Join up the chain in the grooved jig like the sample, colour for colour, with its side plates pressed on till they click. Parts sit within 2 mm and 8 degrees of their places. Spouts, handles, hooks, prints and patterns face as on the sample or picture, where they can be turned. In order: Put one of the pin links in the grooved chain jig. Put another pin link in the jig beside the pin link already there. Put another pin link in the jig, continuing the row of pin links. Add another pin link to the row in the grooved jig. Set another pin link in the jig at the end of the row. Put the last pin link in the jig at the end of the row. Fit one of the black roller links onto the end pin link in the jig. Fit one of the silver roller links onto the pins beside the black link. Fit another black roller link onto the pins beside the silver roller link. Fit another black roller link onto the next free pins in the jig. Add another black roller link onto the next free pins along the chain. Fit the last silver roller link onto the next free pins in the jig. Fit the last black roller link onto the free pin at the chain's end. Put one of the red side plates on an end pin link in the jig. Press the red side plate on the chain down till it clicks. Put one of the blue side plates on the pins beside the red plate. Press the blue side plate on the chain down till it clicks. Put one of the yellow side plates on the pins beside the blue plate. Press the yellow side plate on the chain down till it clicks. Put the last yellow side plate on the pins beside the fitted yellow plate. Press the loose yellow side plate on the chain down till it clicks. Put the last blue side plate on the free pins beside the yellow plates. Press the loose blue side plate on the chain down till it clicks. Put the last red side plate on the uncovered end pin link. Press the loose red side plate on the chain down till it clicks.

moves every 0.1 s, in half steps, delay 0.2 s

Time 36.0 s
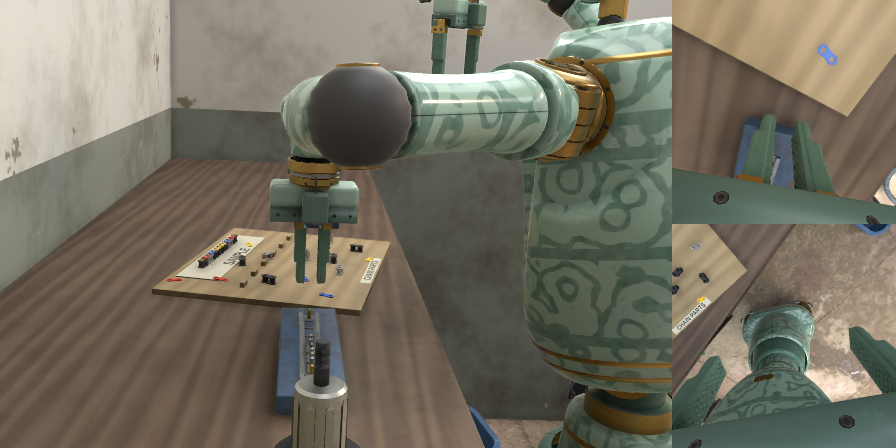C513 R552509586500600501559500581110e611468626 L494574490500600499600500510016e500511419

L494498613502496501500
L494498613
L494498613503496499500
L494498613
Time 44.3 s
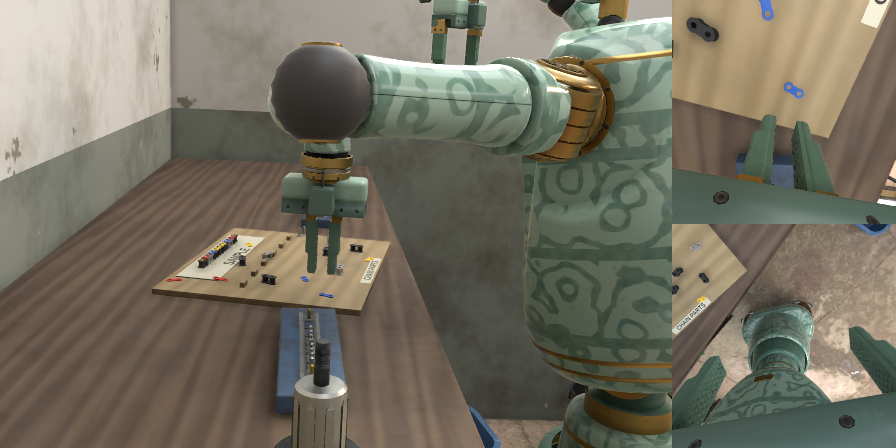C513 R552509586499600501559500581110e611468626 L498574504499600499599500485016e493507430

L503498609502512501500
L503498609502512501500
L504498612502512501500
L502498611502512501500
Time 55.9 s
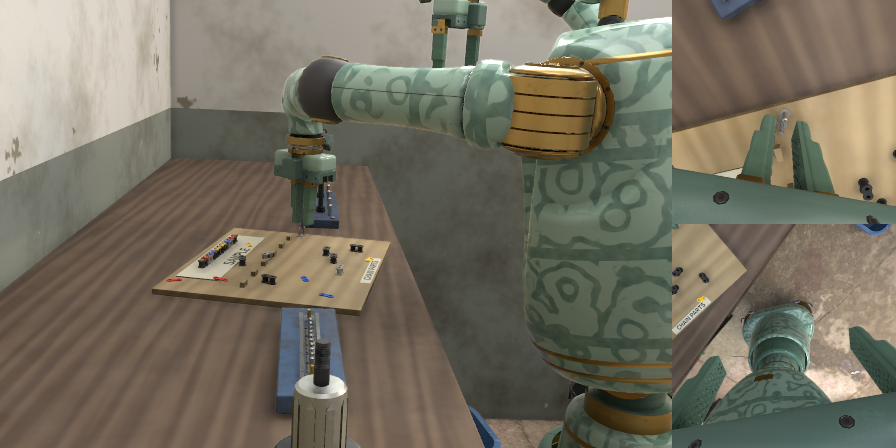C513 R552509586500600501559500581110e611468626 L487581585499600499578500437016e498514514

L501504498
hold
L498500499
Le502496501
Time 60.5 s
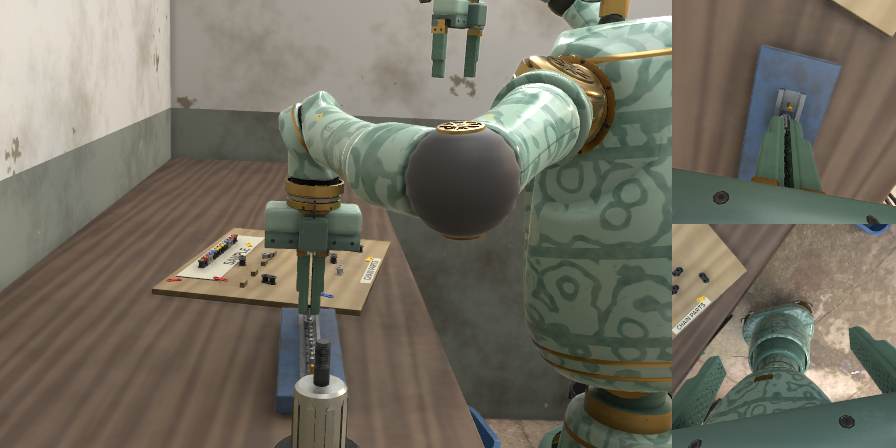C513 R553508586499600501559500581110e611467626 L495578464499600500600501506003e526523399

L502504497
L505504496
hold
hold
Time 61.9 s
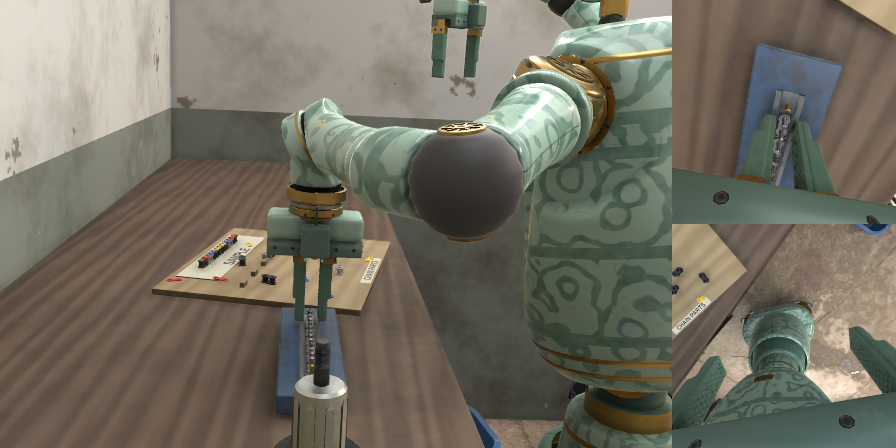C513 R552509586499600501559500581110e611468626 L495580463499600500600501506016e527524398

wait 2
L502488501
L501476503500500500504
L497474514501492498500
L491478529501482498500
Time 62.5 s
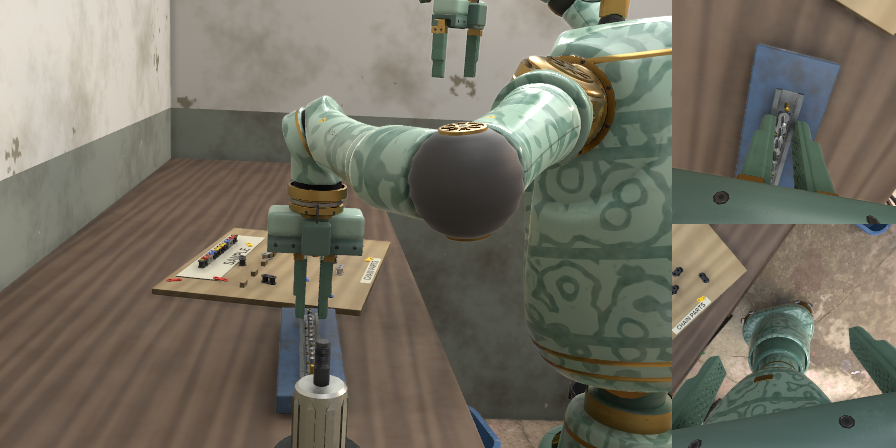C513 R553508586499600501559500581110e611467626 L495576464499600500600501507020e527523398

L485488544498472499500
L480496553500466500500
L480500557500466500500
L480498560500466500500
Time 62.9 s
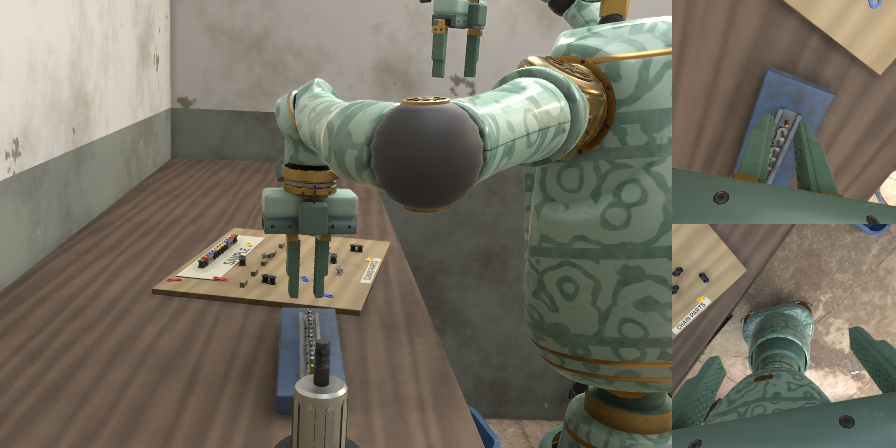C513 R552509586499600501559500581110e611467626 L492574473500600499597500525020e516517404

L480498560502466501500
L479498559502466501500
L479498559502466501500
L480498557502466501500
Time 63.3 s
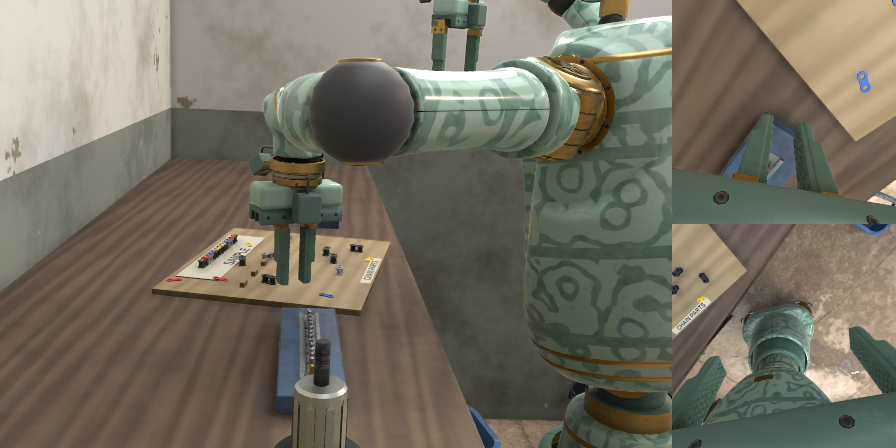C513 R552508586499600501559500581110e611467626 L487574487500600499586501552020e503510416

L480500557502466501500e461472558
L480498557502466501500
L480498557502466501500
L481500558501466498500
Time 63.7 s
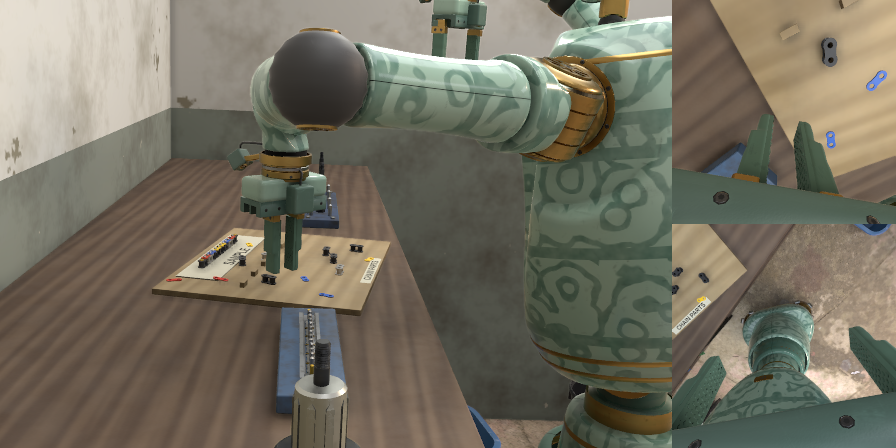C513 R552509586499600501559500581110e611468626 L483574499499600499571501570020e494504429

L481504556500466500500
L481510551502468501500
L489518533502478501500
L496520511502488501500
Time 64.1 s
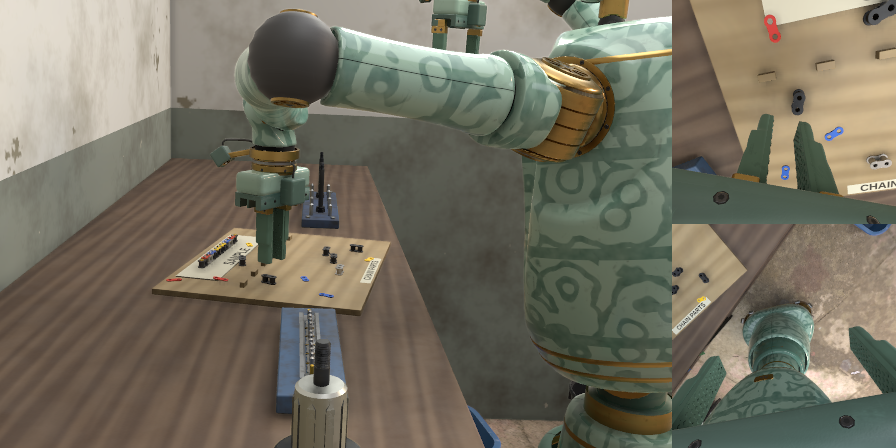C513 R552509586499600501559500581110e611468626 L478576512500600499549501587020e488501442

L500512500502494501500
L501504498
hold
hold
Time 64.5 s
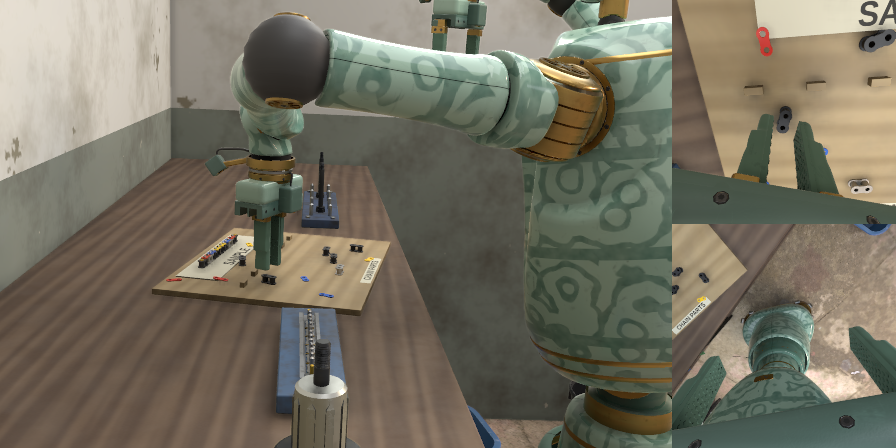C513 R552508586499600501559500581110e611468626 L478579512499600500546500589020e488502444

L502508501
L502518501
L500520500
L500516500
L500510500
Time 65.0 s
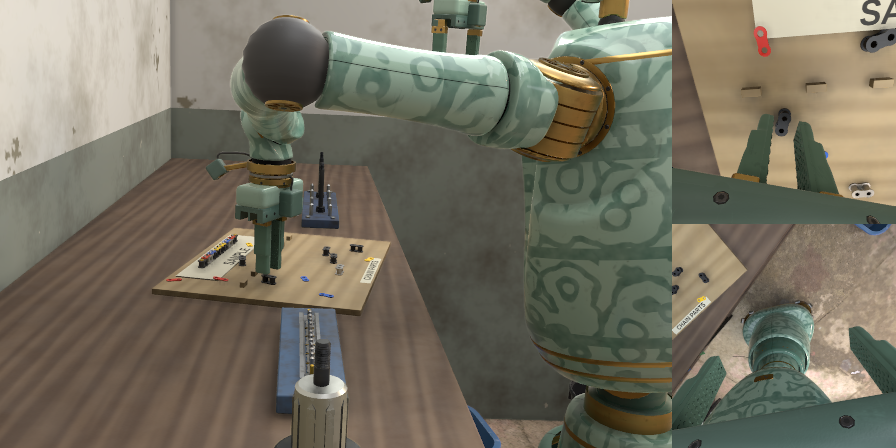C513 R552509586499600501559500581110e611468626 L478581513499600500546500589020e487504445

L501504498
L501502498
hold
hold
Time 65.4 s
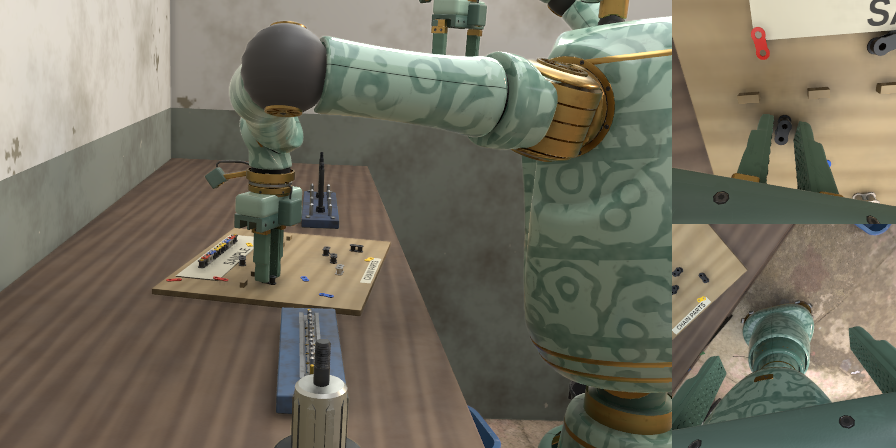C513 R552509586499600501559500581110e611468626 L478584512499600500546500589020e487505445

L502498501500500500489
hold
hold
hold
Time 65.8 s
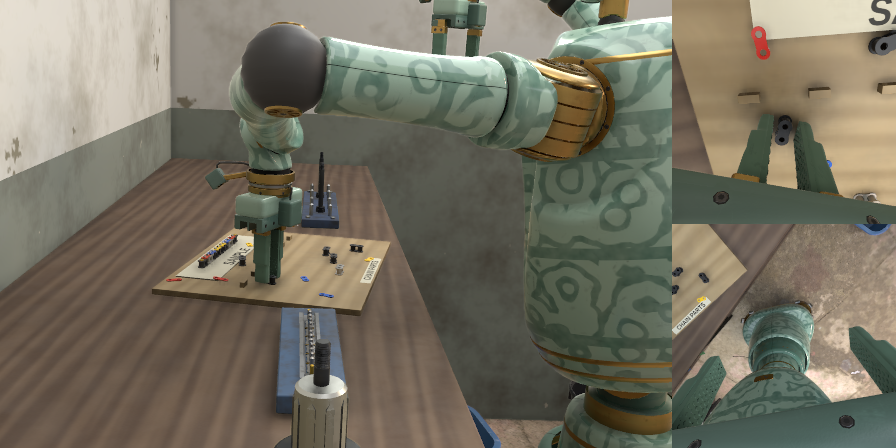C513 R552509586499600501559500581110e611468626 L478584513499600500546500589011e487505445

L501500498500500500497
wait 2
L500486500
L502470497500502500500
L504454484500510500500
L508448465500520500500
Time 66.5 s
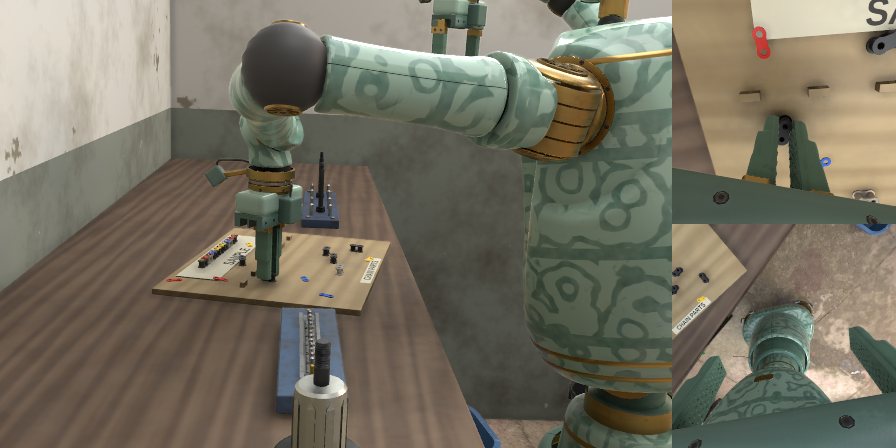C513 R552509586500600501559500581110e611468626 L478581512500600500547500589011e487503444

L514462437500530500500
L522484411498534499500
L525496397498536499500
L525500393498536499500
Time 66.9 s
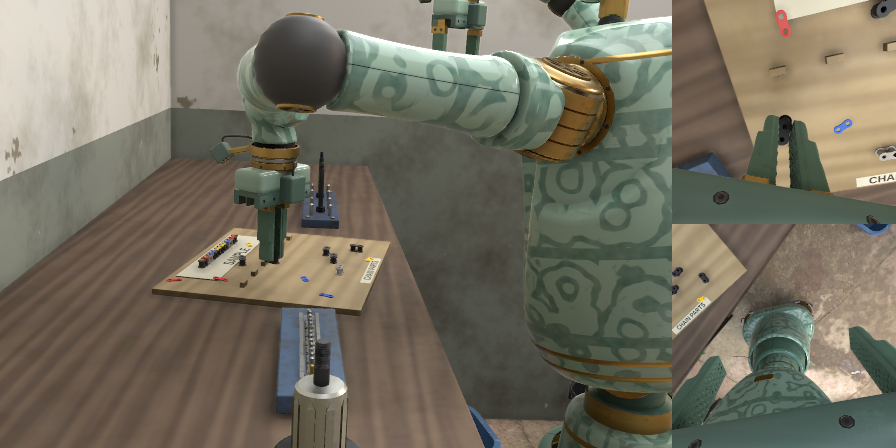C513 R552509586500600501559500581110e611468626 L481573497500600500566500575011e494504430

L525500393498536499500
L525500393498536499500
L525502393498538499500
L526502391497538501500e606566433
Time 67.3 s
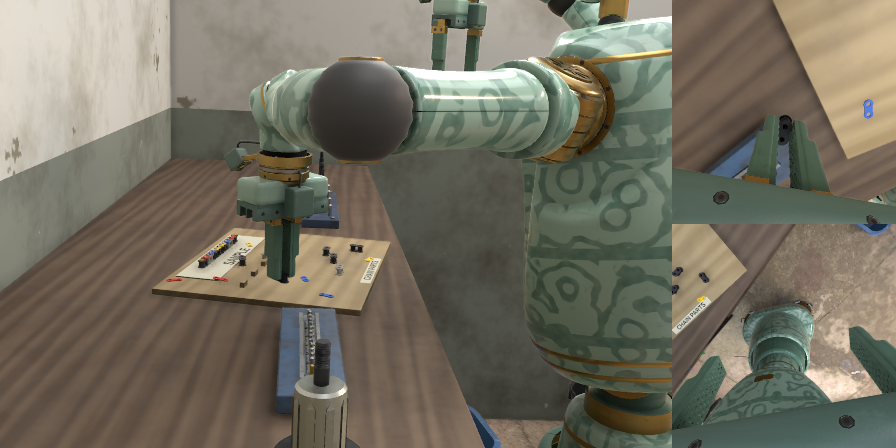C513 R552509586500600500559500581110e611468626 L486573477500600500582500558011e510514408

L525500393497536501500
L524500395498536499500
L523502392498538499500
L525502393498536499500e604548482
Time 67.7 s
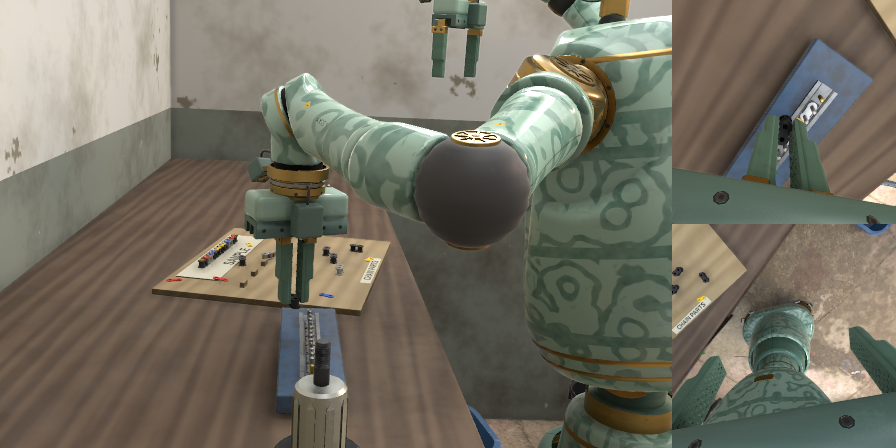C513 R552509586500600500559500581110e611468626 L492573451500600500596500529011e534528396

L523502401498532499500e589542492
L520502415497530501500e572532499
L513508443497520501500e547520501
L508512470498510499500e525508500
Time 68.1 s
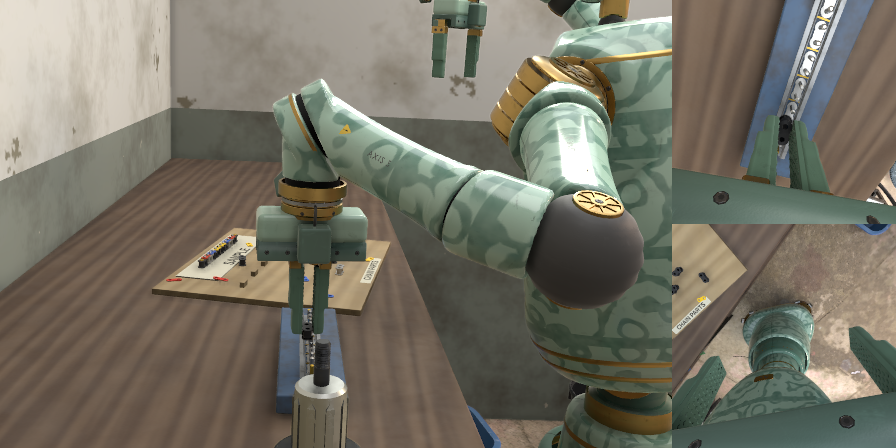C513 R553509586499600501559500581110e611468626 L497573431500600500600500506011e554537394

L502508488498504499500
hold
L501500498498500499500
hold
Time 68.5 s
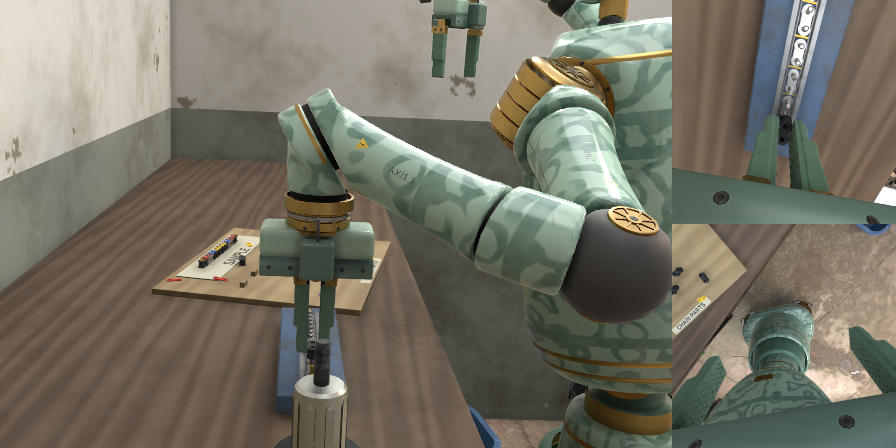C513 R552509586499600501559500581110e611468626 L497575429500600500600500503011e557538394

hold
L500502500
L501504498
L501506498
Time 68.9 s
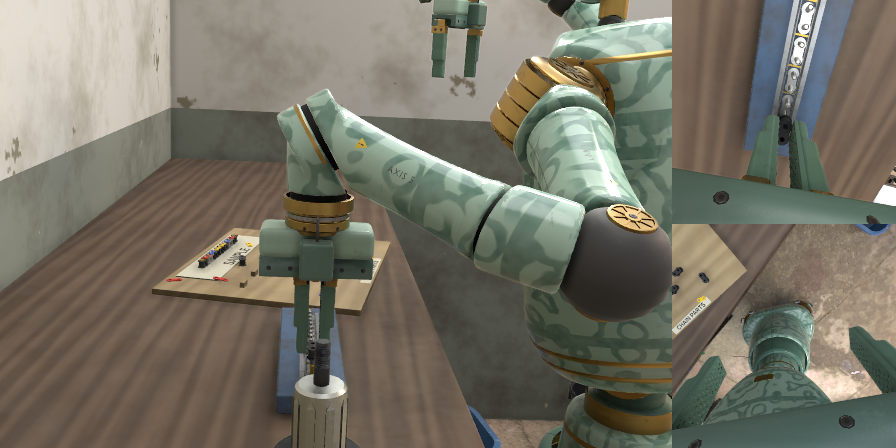C513 R552509586499600501559500581110e611468626 L497575429501600499600499503011e557538394

L500508500
L500512500
L500514500
L500514500
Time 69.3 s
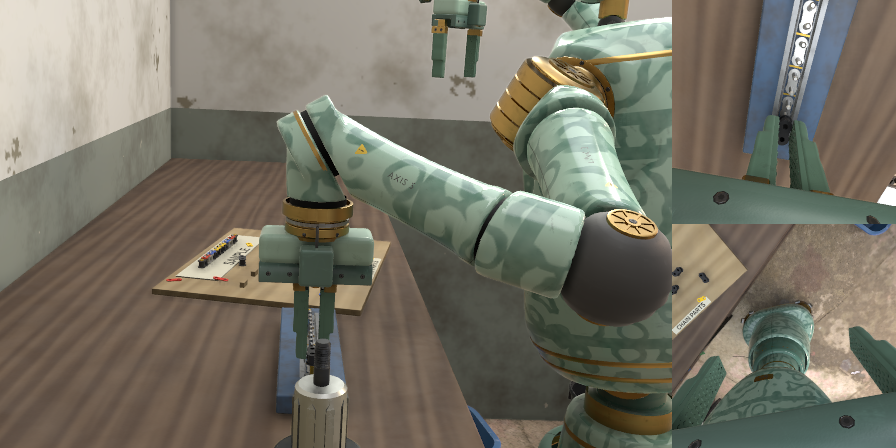C513 R553509586499600501559500581110e611468626 L497578429501600499600499503011e558540394

L500512500
L501508498
hold
hold
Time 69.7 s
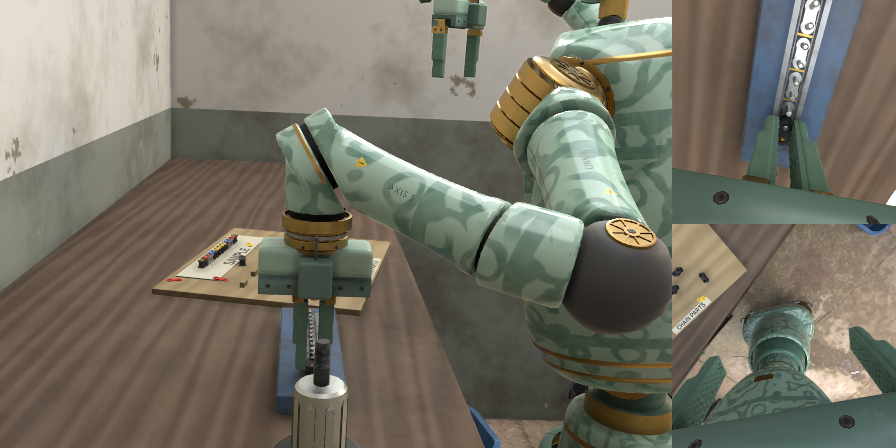C513 R553509586499600501559500581110e611468626 L497580429501600499600500503011e558541395

hold
L500500500500500500509
hold
hold
hold
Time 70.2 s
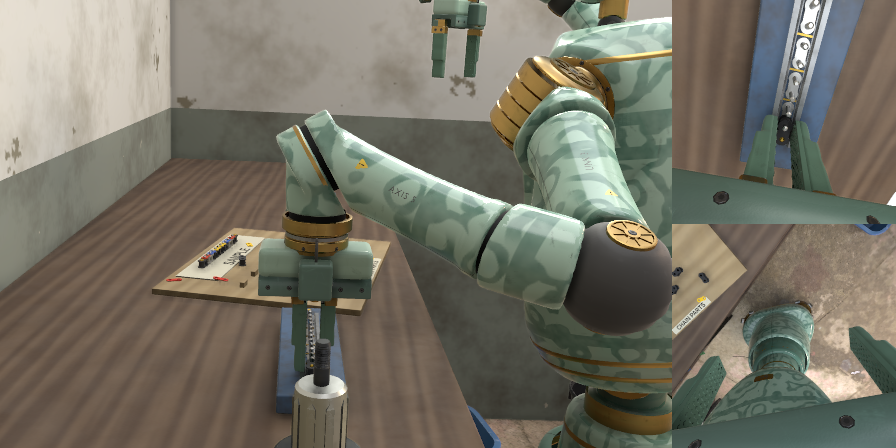C513 R552509586499600501559500581110e611468626 L497580429501600499600499503020e558541395

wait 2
L500484500e497494498
L501472503e491484495
L501472519e481476494
L499480538500502500500e468476496
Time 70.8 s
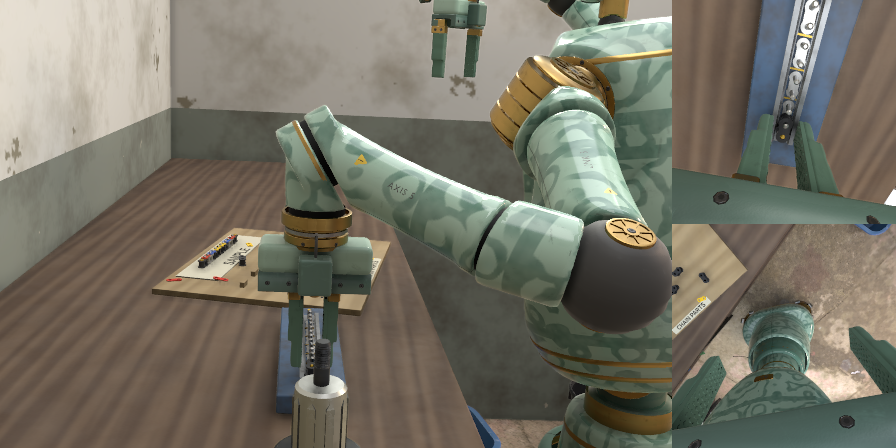C513 R552508586499600501559500581110e611468626 L497577429500600499600500503020e557540394

L498488570500504500500e448476499
L498496595500506500500e427474503
L498498606500506500500e410468510
L500498612503506499500e400464520
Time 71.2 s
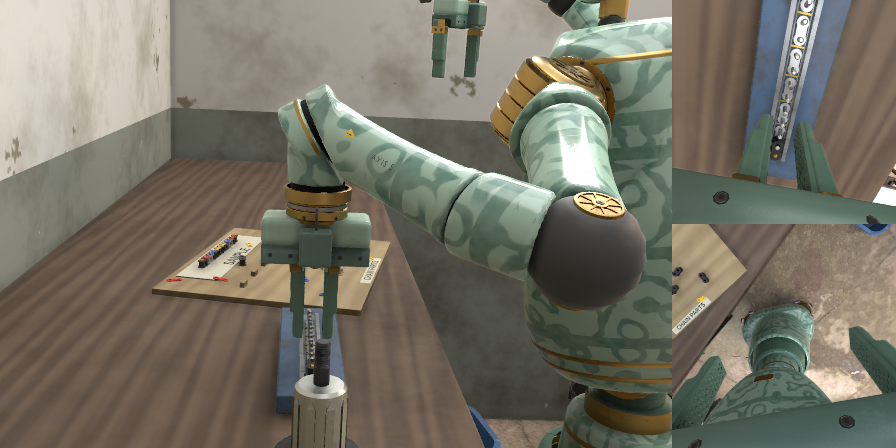C513 R553508586499600501559500581110e611468626 L496574443500600499600500500020e546534394

L501500613503506499500e391454531
L504498612502506501500e384432543
L508498614502506501500
L508498614502506501500
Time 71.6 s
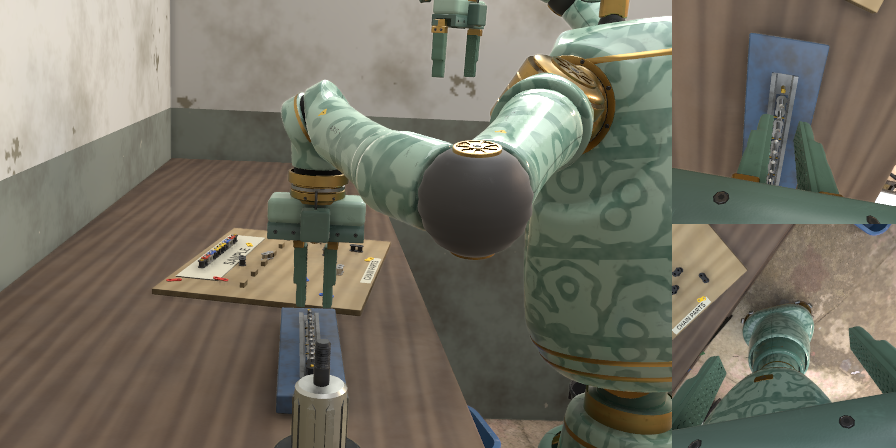C513 R552509586500600501559500581110e611468626 L497574467500600499600500496020e522523401

L509498612502506501500
L510498613503506499500
L514498615503506499500
L514498615503506502500e434450623
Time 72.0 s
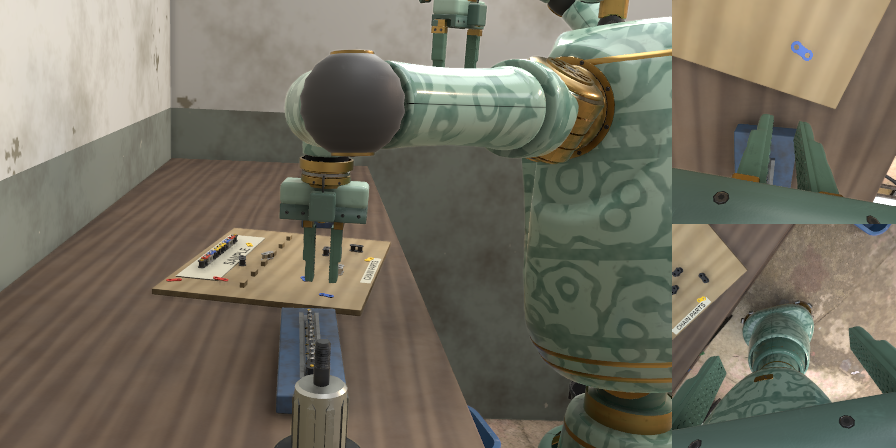C513 R552508586499600501559500581110e611468626 L499574492500600498600500491020e499507421

L517498614503508502500e450458628
L520498612
L519504602503506499500
L516510587
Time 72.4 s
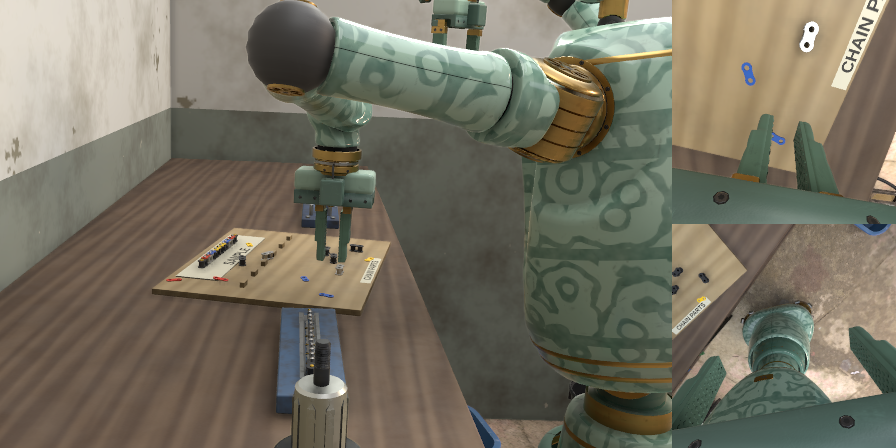C513 R552508586500600501559500581110e611468626 L503575519499600499599501486020e487497450

L509516553502504501500
L505520524
L501514507
L499504502
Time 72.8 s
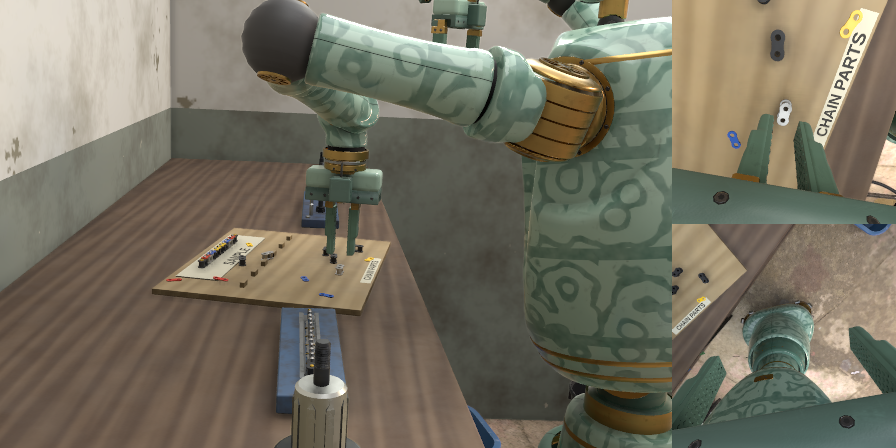C513 R552509586500600501559500581110e611468626 L505578529499600499599500484020e485498464

hold
hold
L500510500
L500520500
L500520500
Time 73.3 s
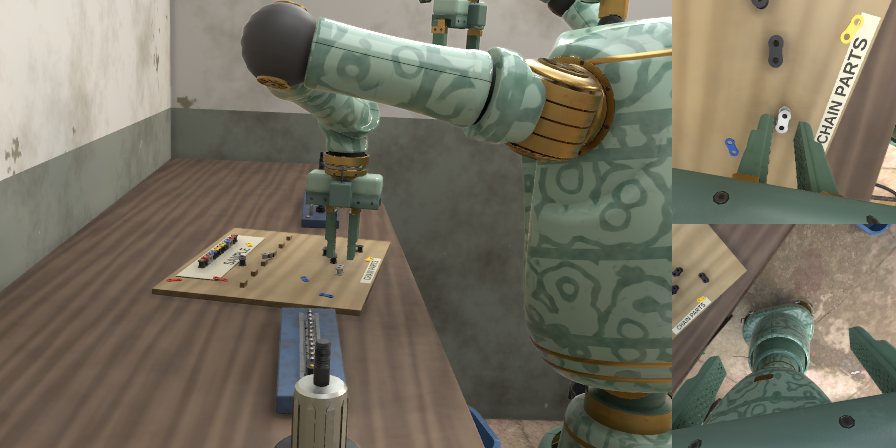C513 R553509586499600501559500581110e611468626 L505580529499600500599501484020e484499465

L500514500
L501510498
hold
hold
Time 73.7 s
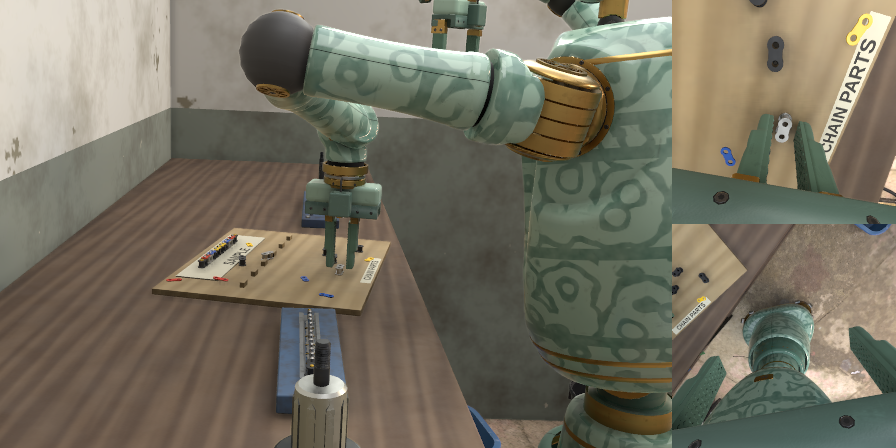C513 R552509586499600501559500581110e611468626 L505583529499600500599501484020e484501465

L500500500500500500488
hold
hold
hold
